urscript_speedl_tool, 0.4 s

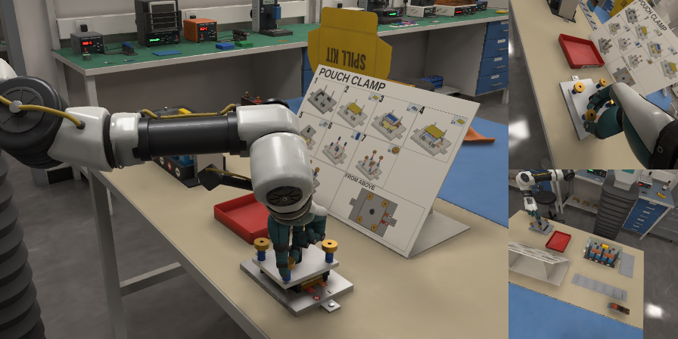R 46 441 668, 1 100 0, 28 0 96, 22, tips 15 27 125, 24 63 125, 7 64 125, -10 40 66, -21 39 59. Base. Camera 514, 0 40 92, 100 1 0

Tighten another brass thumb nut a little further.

speedl(in_tool([0.000, 0.000, 0.000, 0.00, 0.00, 0.00]), a=5)
rq_move(249)
set_thumb([0.005, 0.069, -0.023])
set_index([-0.004, -0.020, -0.008])
set_middle([-0.002, -0.033, -0.011])
set_ring([0.000, 0.000, -0.008])
set_little([-0.001, 0.000, -0.008])
set_base([0.000, 0.000, 0.000])
